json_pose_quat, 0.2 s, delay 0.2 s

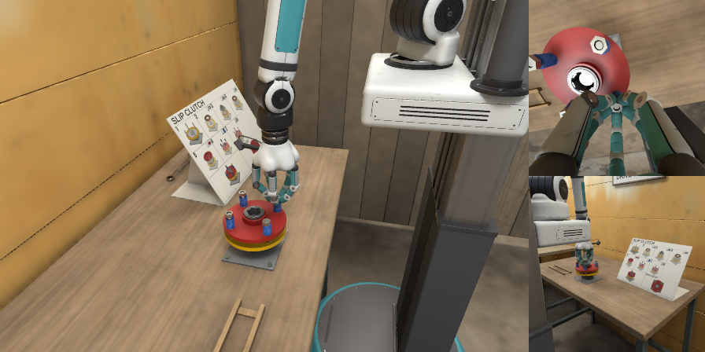R 341 214 131, 0 0 -100, -91 -40 0, 15, tips 0 -16 147, 15 -5 147, 9 13 147, -9 12 147, -14 -5 147. Base. Camera 146 864 591, 28 -81 -51, -95 -30 -4
{"arm": {"position": [0.341, 0.214, 0.131], "rotation": [0.002, 0.838, -0.545, 0.002], "gripper": 0.015, "thumb": [0.000, -0.016, 0.147], "index": [0.015, -0.005, 0.147], "middle": [0.009, 0.013, 0.147], "ring": [-0.009, 0.012, 0.147], "little": [-0.014, -0.005, 0.147]}, "base": [0.000, 0.000, 0.000]}

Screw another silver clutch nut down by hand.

{"arm": {"rotation": [-0.001, 0.652, -0.758, 0.002], "gripper": 0.000, "thumb": [0.000, -0.012, 0.145], "index": [0.008, -0.003, 0.144], "middle": [0.007, 0.009, 0.145], "ring": [-0.006, 0.009, 0.144], "little": [-0.010, -0.004, 0.145]}}
